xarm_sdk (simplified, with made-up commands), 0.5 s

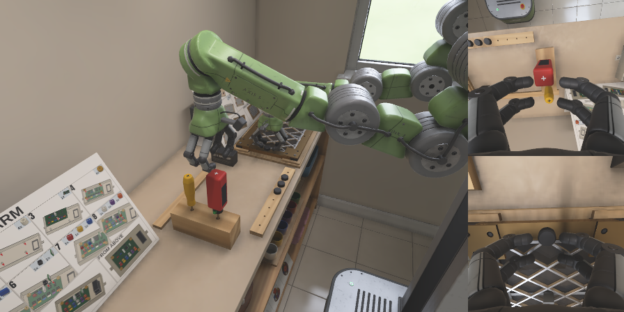R 585 -144 28, 0 0 -100, 100 0 0, 37, tips 18 -26 130, 18 27 131, -18 26 130, -18 -26 131. L 568 323 265, 0 0 -100, 12 99 0, 36, tips 19 26 131, 18 -26 131, -18 -26 131, -18 26 131. Base. Camera 259 820 676, 37 -74 -56, -90 -44 -3
right.set_servo_cartesian([585.3, -143.9, 28.1, 179.9, 0.1, 90.0])
right.set_gripper_position(248)
right.move_thumb(18.3, -26.1, 130.4)
right.move_index(18.4, 26.6, 130.6)
right.move_middle(-18.4, 25.5, 130.5)
right.move_ring(-18.4, -25.7, 130.6)
left.set_servo_cartesian([568.4, 322.6, 264.8, -179.8, -0.1, 173.4])
left.set_gripper_position(241)
left.move_thumb(18.6, 26.0, 130.5)
left.move_index(18.4, -25.7, 130.5)
left.move_middle(-18.4, -25.7, 130.6)
left.move_ring(-18.4, 25.8, 130.6)
base.move(0.0, 0.0, 0.0)

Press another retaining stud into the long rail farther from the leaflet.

right.set_servo_cartesian([573.2, -127.6, 63.4, 179.8, 0.1, 95.5])
right.set_gripper_position(243)
right.move_thumb(18.3, -25.7, 130.8)
right.move_index(18.4, 25.9, 130.7)
right.move_middle(-18.4, 25.6, 130.7)
right.move_ring(-18.4, -26.3, 130.9)
left.set_servo_cartesian([568.6, 322.5, 264.7, -179.8, -0.1, 173.4])
left.set_gripper_position(243)
left.move_thumb(18.6, 26.4, 131.0)
left.move_index(18.4, -25.6, 130.9)
left.move_middle(-18.4, -25.6, 130.9)
left.move_ring(-18.4, 26.1, 130.8)
base.move(0.0, -0.1, 0.0)
